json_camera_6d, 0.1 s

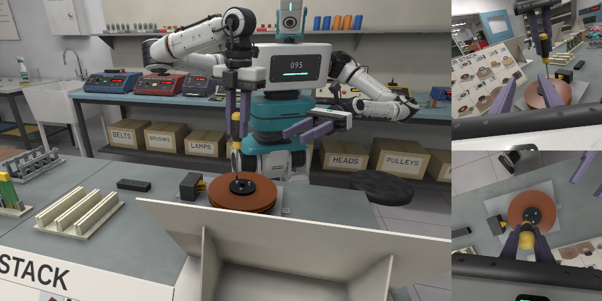R 31 -52 674, 0 91 42, 78 26 -57, 29. L 194 -41 701, -82 38 -43, -54 -25 80, 52. Base. Camera 463, -1 -91 -41
{"right": {"position": [0.031, -0.052, 0.674], "rotation": [0.626, -0.326, 0.708, 0.780, 0.259, -0.570], "gripper": 0.029}, "left": {"position": [0.194, -0.041, 0.701], "rotation": [-0.194, -0.890, -0.412, -0.541, -0.254, 0.802], "gripper": 0.052}, "base": [0.000, 0.000, 0.000]}

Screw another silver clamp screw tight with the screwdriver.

{"right": {"position": [0.033, -0.052, 0.674], "rotation": [0.166, -0.410, 0.897, 0.986, 0.071, -0.150], "gripper": 0.019}, "left": {"position": [0.193, -0.041, 0.701], "rotation": [-0.191, -0.891, -0.411, -0.541, -0.253, 0.802], "gripper": 0.052}, "base": [0.000, 0.000, 0.000]}
